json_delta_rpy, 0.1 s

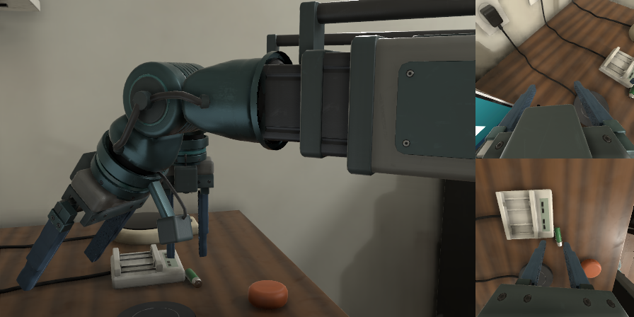R 636 -58 58, 2 -3 -100, -79 -61 0, 36. L 637 170 113, 64 0 -77, 0 -100 0, 80. Camera 216 523 316, 49 -86 -17, -87 -49 0

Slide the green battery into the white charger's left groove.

{"right": {"position": {"x": -3.1, "y": -0.7, "z": -0.1}, "rotation": {"roll": 0.4, "pitch": 0.5, "yaw": 3.8}}}
